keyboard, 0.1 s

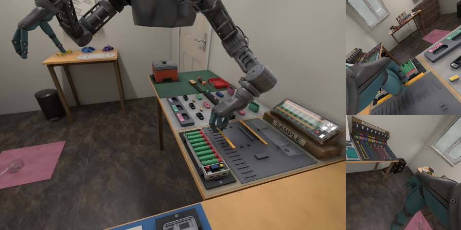R -456 119 611, 0 100 0, -69 0 -73, 96, tips 15 -12 123, 21 106 124, 4 106 125, -13 107 122. L 173 374 501, -5 100 -1, 96 5 26, 5, tips 15 -36 124, 23 -56 125, 6 -56 125, -10 -41 61. Base. Camera 431, 0 53 85, 100 0 0

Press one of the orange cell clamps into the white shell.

L> a21 r1 s9 x5
